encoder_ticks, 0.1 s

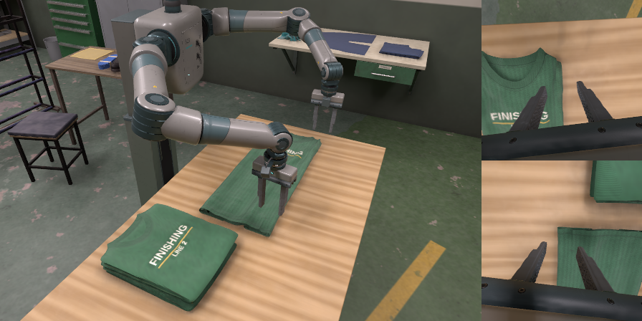R joints 88 64 -104 97 -93 75 -42, 577 -465 108, 0 0 -100, -97 26 0, 60. L joints 93 21 -113 81 -83 69 -35, 679 109 108, 0 0 -100, 100 -6 0, 61. Torso joints 761. Base. Camera 720 -1303 872, -23 79 -57, 96 29 1
3052,2781,863,3154,988,2896,1573,60,3111,2282,758,2970,1102,2829,1654,61,761,0,0,2048

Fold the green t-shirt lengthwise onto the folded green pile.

3045,2780,865,3217,963,2892,1727,60,3108,2255,757,2972,1100,2826,1768,61,761,0,0,2048
